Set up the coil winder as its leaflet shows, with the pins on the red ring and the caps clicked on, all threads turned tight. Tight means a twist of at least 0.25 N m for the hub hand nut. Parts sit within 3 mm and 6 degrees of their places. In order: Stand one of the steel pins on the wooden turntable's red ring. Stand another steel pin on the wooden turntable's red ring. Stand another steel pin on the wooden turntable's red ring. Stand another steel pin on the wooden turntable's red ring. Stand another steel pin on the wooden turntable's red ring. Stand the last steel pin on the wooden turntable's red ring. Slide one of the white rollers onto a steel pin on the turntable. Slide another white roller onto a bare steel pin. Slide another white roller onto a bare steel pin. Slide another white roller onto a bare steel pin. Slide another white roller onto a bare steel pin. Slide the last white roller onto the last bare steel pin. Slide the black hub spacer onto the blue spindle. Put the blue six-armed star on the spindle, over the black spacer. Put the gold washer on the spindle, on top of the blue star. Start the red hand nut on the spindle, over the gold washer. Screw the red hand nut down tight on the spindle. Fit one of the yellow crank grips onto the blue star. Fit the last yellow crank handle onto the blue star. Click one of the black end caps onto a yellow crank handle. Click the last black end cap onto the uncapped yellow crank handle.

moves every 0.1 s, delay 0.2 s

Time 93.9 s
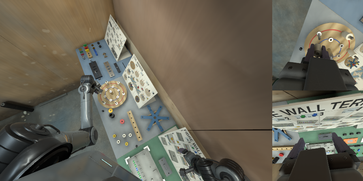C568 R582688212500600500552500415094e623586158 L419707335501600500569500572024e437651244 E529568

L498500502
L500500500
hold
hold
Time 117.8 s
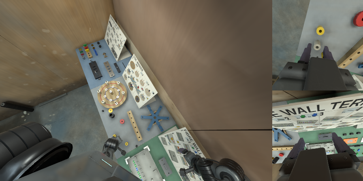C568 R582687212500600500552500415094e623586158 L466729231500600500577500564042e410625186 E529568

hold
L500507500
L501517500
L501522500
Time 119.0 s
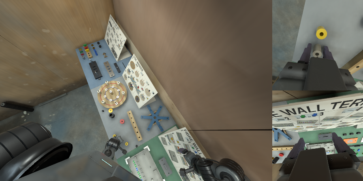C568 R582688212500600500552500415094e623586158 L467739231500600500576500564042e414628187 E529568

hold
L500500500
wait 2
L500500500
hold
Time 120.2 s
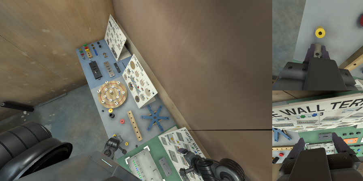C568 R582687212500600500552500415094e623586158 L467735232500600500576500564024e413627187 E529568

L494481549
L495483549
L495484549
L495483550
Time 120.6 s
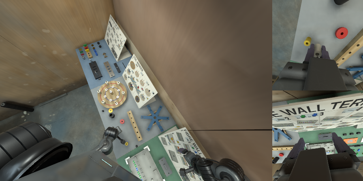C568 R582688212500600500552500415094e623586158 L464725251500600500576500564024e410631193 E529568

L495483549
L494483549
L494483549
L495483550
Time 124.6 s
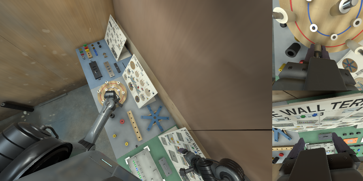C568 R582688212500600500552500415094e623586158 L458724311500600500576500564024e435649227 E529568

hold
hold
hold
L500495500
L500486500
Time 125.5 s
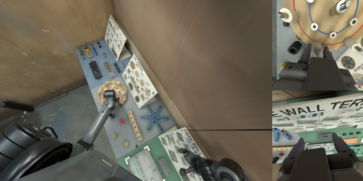C568 R582688212500600500552500415094e623586158 L458718311500600500576500564042e432649227 E529568

L505482482
L503493491e498498491
Le507500491
hold
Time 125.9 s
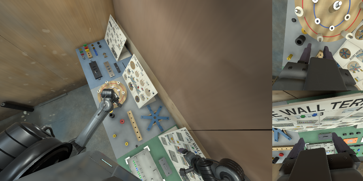C568 R582688212500600500552500415094e623586158 L459704306500600500576500564042e422648225 E529568

L500502498500500500520e507499493
L503512486e502496485
L507526471
L501532464
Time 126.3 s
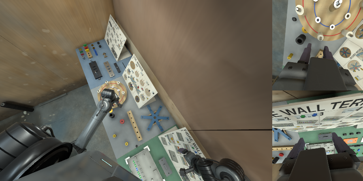C568 R582687212500600500552500415094e623586158 L459704306500600500576500564042e425648222 E529568

L491532466
L479529473
L470524479
L472517486
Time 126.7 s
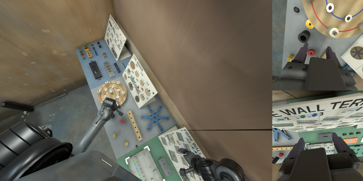C568 R582688212500600500552500415094e623586158 L459717292500600500576500564062e422644212 E529568

L480510492
L489505497
hold
hold
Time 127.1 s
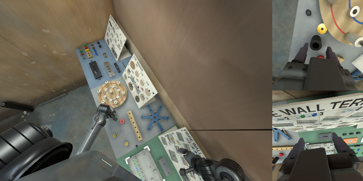C568 R582688212500600500552500415094e623586159 L448725285500600500576500565062e426641202 E529568

hold
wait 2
L500499501
hold
L500500501
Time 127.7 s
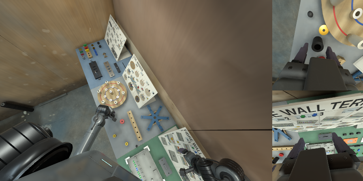C568 R582688212500600500552500415094e623586158 L447725285500600500576500564062e427640202 E529568

hold
hold
L501506499
L501513498
L501519499
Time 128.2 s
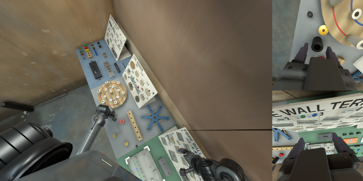C568 R582688212500600500552500415094e623586158 L447725285500600500576500564062e427641202 E529568

L501522499
L501519499
L500513500e500503505
L500507500e498502503
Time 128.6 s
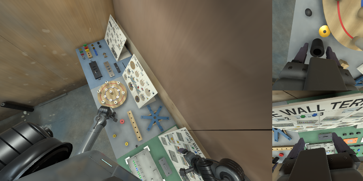C568 R582688212500600500552500415094e623586158 L448734285500600500576500564062e428642204 E529568

Le499500501
hold
L500500500500500500460
L499500500500500500460
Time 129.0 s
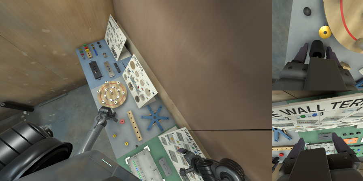C568 R582687212500600500552500415094e623586158 L448736285500600500576500564062e428642205 E529568

L500500500500500500460
hold
L500500500500500500460
L499500500500500500460
L500500500500500500490
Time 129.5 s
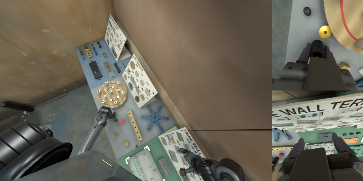C568 R582688212500600500552500415094e623586158 L448736285500600500576500564044e428642205 E529568

L500500500500500500490
L500500500500501500490
hold
hold
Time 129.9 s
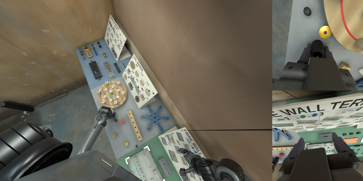C568 R582688212500600500552500415094e623586158 L447736285500600500577500564043e428642205 E529568

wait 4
L500490502
L500479506
L499469517
L498463528
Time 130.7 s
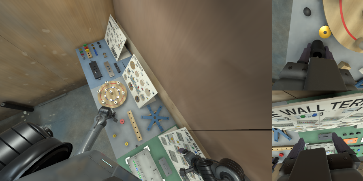C568 R582688212500600500552500415094e623586158 L447735285500600500577500564043e428642205 E529568

L499459533
L499460534
L498463537
L497467541
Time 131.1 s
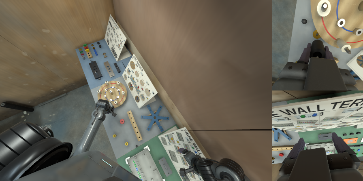C568 R582688212500600500552500415094e623586158 L447719295500600500577500564043e429644209 E529568

L498476546
L498485549
L497490551
L497494549
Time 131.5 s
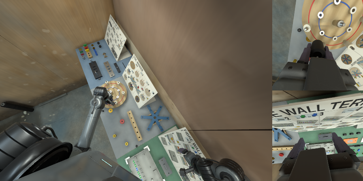C568 R582688212500600500552500415094e623586158 L446705313500600500577500564043e433649224 E529568

L498498538
L499499525
L499500512
hold
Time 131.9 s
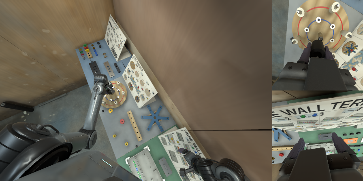C568 R582688212500600500552500415094e623586158 L445702334500600500577500564043e436651244 E529568

hold
hold
hold
hold
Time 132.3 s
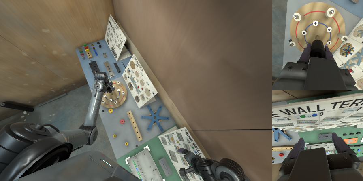C568 R582688212500600500552500415094e623586158 L445702337500600500577500564043e436650247 E529568

L500502499
L500505499
L500509499
L500512500
L500519500
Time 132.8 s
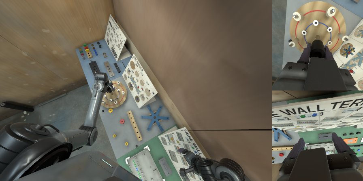C568 R582688212500600500552500415094e623586158 L445704337500600500577500564043e436651246 E529568

L500527500
L501533500
L500535500
L500529500
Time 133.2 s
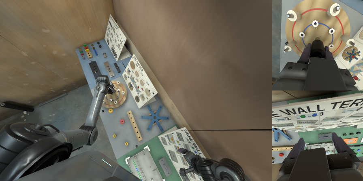C568 R582688212500600500552500415094e623586158 L445714336500600500577500564043e436650247 E529568

L500519500
L500509500
L500502500
hold
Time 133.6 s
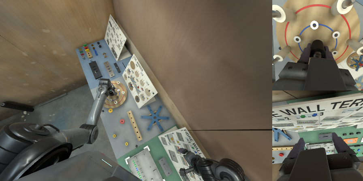C568 R582688212500600500552500415094e623586158 L445725336500600500577500564043e437650248 E529568

hold
L500501500500499500519
hold
L500501500500500500500
hold
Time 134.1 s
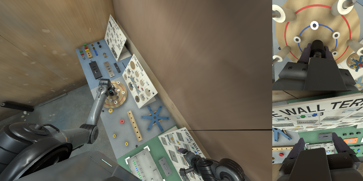C568 R582688212500600500552500415094e623586158 L445725337500600500576500564043e437650248 E529568

hold
hold
L500494500
L500483500
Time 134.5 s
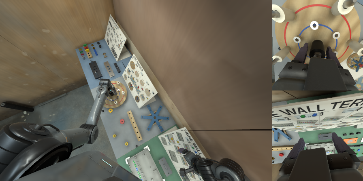C568 R582688212500600500552500415094e623586158 L445725337500600500577500564062e437650248 E529568

L501469500
L500456500
L503451497500501500500
L510452493499504500500
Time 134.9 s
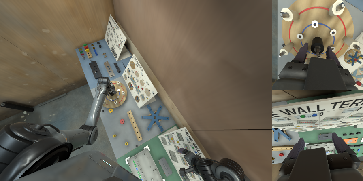C568 R582688212500600500552500415094e623586158 L445715337500600501577500564062e436650247 E529568

L522467485499508500478
L535490476500513500500
L542507469499516500500
L544512468499517500500
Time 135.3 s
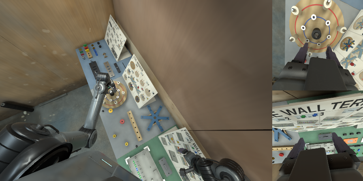C568 R582688212500600500552500415094e623586158 L452698332500600501582500557062e435651244 E529568

L545512470500517500500
L544512469500517499500
L544512469500517499500
L545511469500517499500
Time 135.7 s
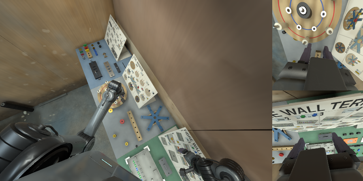C568 R582688212500600500552500415094e623586158 L471703318499600500594500534040e433650237 E529568

L544511469500516500500
L544511469499516500500
L545511470499517499500
L545511470500517499500
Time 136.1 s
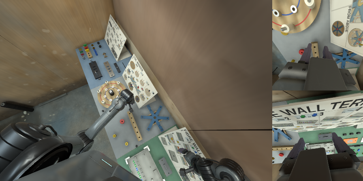C568 R582688212500600500552500415094e623586158 L491708304499600500600501509040e431650236 E529568

L544512469500517500500
L544511469500516500500
L545511470500516499500
L544511469499517499500
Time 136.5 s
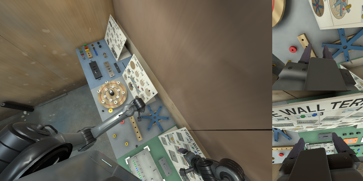C568 R582688212500600500552500415094e623586158 L511713291499600500599501483040e434651241 E529568

L544511469499517499500
L543510470500516499500
L537509474500514500500
L527506481500510500500e522496508
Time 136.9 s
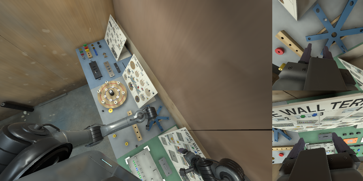C568 R582688212500600500552500415094e623586158 L530719277500600500591500459040e445650246 E529568

L516504489500506499500
L506502496
hold
L500499500499500500500
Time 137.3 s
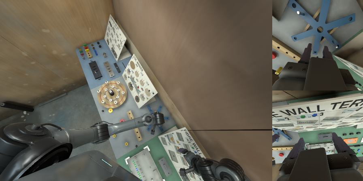C568 R582687212500600500552500415094e623586158 L541721270500600501585500447040e454648249 E529568

hold
hold
L499509500
L498520500
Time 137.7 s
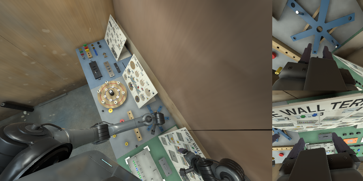C568 R582687212500600500552500415094e623586158 L541721270500600500585500447040e455648248 E529568

L499529499
L499534499
L500529500
L500519501
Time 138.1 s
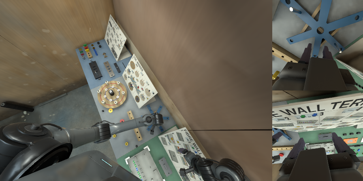C568 R582687212500600500552500415094e623586158 L540731269500600499585500447040e456648250 E529568

L500510500
hold
hold
L500499500500500500460
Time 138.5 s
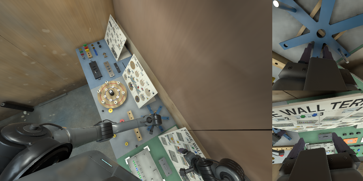C568 R582687212500600500552500415094e623586158 L540738270500600500585500447040e460647251 E529568

hold
hold
hold
hold
hold
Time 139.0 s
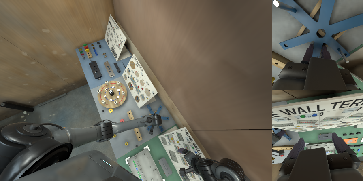C568 R582687212500600500552500415094e623586158 L540738270500600500585500447026e459647251 E529568

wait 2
L496491498
L489483495
L475482487
L460484480
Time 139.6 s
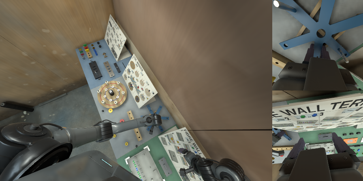C568 R582687212500600500552500415094e623586158 L539737269500600499585500447026e458647251 E529568

L452486475
L452486476
L452486482
L451485489
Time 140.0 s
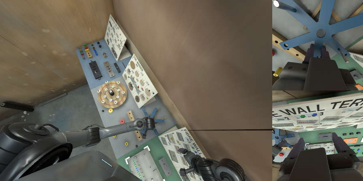C568 R582687212500600500552500415094e623586158 L524729261500600499585500447026e438651244 E529568

L450483500
L451482512
L456483524
L462484533501500500500
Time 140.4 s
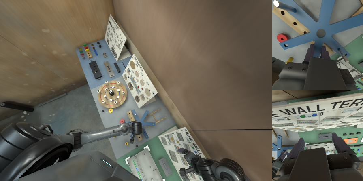C568 R582687212500600500552500415094e623586158 L502723256500600499585499447026e416648237 E529568

L466484539
L467484542
L467484543
L467485543
